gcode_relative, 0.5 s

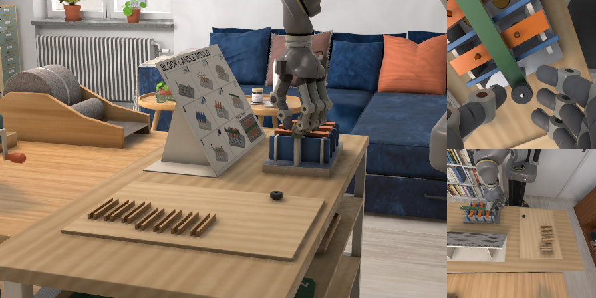R 501 -87 906, 0 0 -100, -92 38 0, 36, tips 0 -30 176, 30 25 177, 0 29 178, -30 25 177. Camera -26 1428 1264, 41 -87 -26, -90 -43 -1

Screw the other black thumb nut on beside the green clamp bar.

G91 G1 X-2.1 Y10.6 Z18.8 A0.4 B-0.3 C1.8 S36.9
M100 (index) 0.0 2.2 1.1
